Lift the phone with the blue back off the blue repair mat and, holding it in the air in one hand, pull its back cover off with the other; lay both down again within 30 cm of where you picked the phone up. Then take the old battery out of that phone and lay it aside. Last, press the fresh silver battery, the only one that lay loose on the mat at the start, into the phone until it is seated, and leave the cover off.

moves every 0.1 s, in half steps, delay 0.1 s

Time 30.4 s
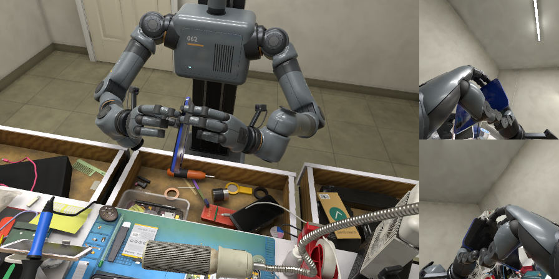C542 R492595369599499484488430430037t515510618i527583619m506544565r487542558e417649467 L496594369402496517509572569071t517496624i528409625m506407624r486457556e593647443

Rt506528494i498473493m500500499r500500499
hold
Rt506529494i498472492r500500499
Rt506530493i498471491m500500499
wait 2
L495500504
L498502504503500500500
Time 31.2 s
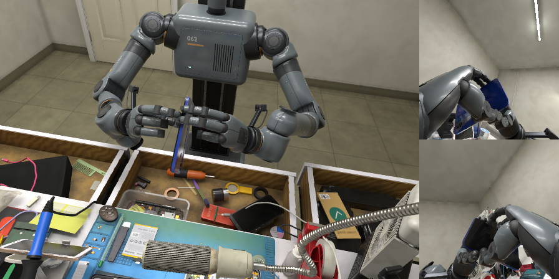C542 R492595368599500484488430429037t515510618i527583619m506544564r486543557e417649467 L496594369402496517509572569071t517496624i528408625m506407624r486457556e594647443

L504500502
L508500501
L510500499
L510500499
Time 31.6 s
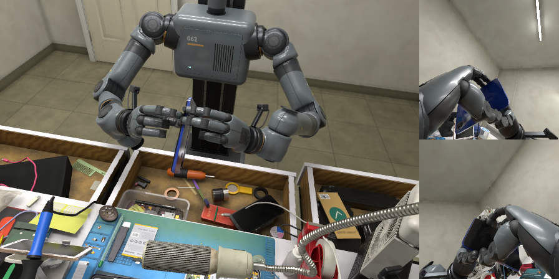C542 R493595369599500484489430429037t515510619i527583619m506544564r486543557e417649467 L497594369402496518510571570071t517495624i528408625m506407624r486457556e595647444

L512498498
L513498497
L514500498
L517500496
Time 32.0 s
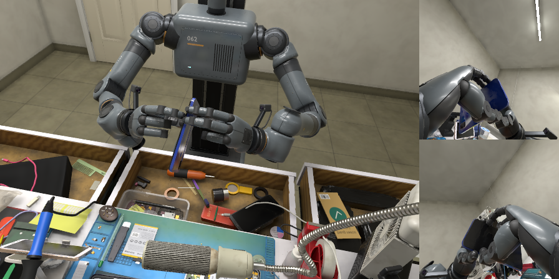C542 R493595369599500484489430429036t516511619i527583619m506544564r486543557e417648467 L499594369402496518510571570070t517495624i528408625m506408625r486457556e595647444

L525498495i499515501m499514499
L533498496i499517501m499510499
Rt501518491i499489494r500500499 L534502497
Rt501526481i498476483 L530498495e496512508
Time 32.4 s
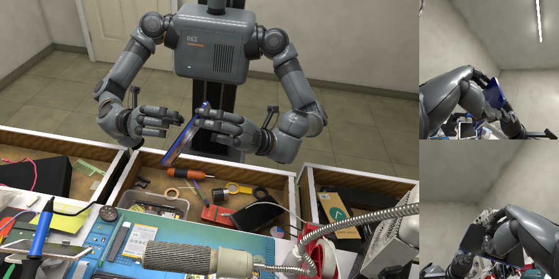C542 R492595368599500484488430429000t520539611i525554610m506544564r486543557e417649467 L505594368402496517509571570069t517493624i528406625m506410625r486457556e597647446

Rt501524482 L517498496
Rt502520486i498480486 L504500499
hold
Rt506516490i499485489
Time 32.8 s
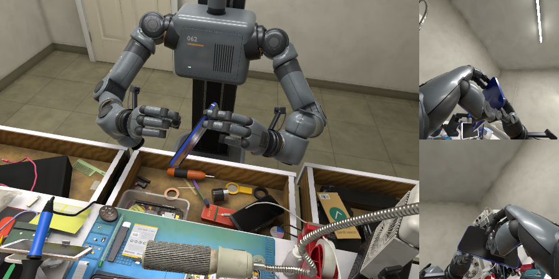C542 R492595368599500483488430429000t514545605i524548607m506544564r486542556e417649467 L507594368402496517509571570069t517493624i528406625m506410625r486457556e596649447

Rt504501502i500499501m500500503r500499503 L501498502499498498500
R503500500t500475513i502525512m500498507r500500506 L501498502500496497500
Rt498460514i503536515m500500507r500500507 L500498503499494496500
R503500500t502460511i503538511m500500506r500499506 L500498503499492496500
